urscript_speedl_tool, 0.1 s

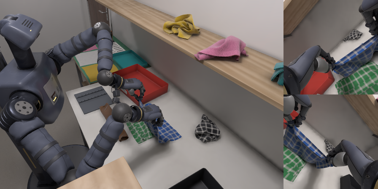R 66 610 576, 31 94 16, 76 -34 55, 0, tips 13 42 124, 21 49 125, 3 50 125, -12 47 122, -27 49 110. L 0 606 743, 31 94 16, -89 34 -29, 0, tips 14 -38 125, 23 -49 125, 6 -50 125, -10 -43 56, -22 -42 51. Base. Camera 1588, 1 62 78, 100 -1 0

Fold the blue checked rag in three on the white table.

speedl(in_tool([-0.015, 0.108, 0.031, -0.01, 0.09, -0.21]), a=5) # right
rq_move(255) # right
set_thumb([0.000, 0.000, 0.000]) # right
set_index([0.000, 0.000, 0.000]) # right
set_middle([0.000, 0.000, 0.000]) # right
set_ring([0.000, 0.000, 0.000]) # right
set_little([0.000, 0.000, 0.000]) # right
speedl(in_tool([-0.013, -0.070, 0.030, -0.05, -0.11, -0.24]), a=5) # left
rq_move(255) # left
set_thumb([0.000, 0.000, 0.000]) # left
set_index([0.000, 0.000, 0.000]) # left
set_middle([0.000, 0.000, 0.000]) # left
set_ring([0.000, 0.000, 0.000]) # left
set_little([0.000, 0.000, 0.000]) # left
set_base([0.000, 0.000, 0.00])
